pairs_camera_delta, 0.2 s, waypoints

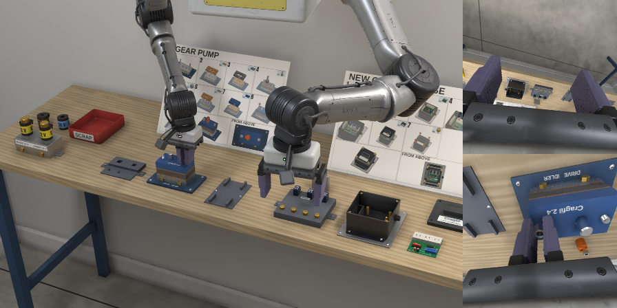R -131 11 2192, 4 86 51, -90 -19 39, 12. L 115 72 1429, 4 86 51, -94 -14 31, 94. Base. Camera 1206, -4 -86 -51

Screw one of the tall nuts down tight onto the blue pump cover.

R: position x=+0 y=+0 z=-1 rotation rx=+1.3 ry=+24.5 rz=+14.5 grip=+10 | L: position x=+0 y=+0 z=+0 | base forward=+0 left=+0 turn_left=+0.0
